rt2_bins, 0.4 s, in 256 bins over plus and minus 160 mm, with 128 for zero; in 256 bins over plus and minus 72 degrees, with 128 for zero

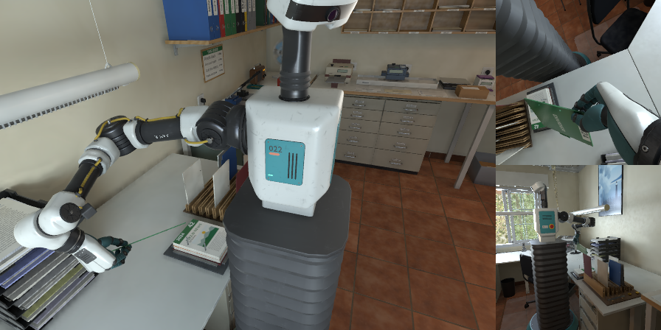R 202 -420 288, -83 -10 -56, 37 65 -66, 0, tips 16 40 124, 21 53 126, 4 51 125, -13 48 121, -26 53 107. Base. Camera 586 110 864, -80 -31 -51, -34 94 -4

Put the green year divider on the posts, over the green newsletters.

0 86 121 88 119 149 96 255 128 128 128 128 128 128 128 128 128 128 128 128 128 128 128 128 128 128
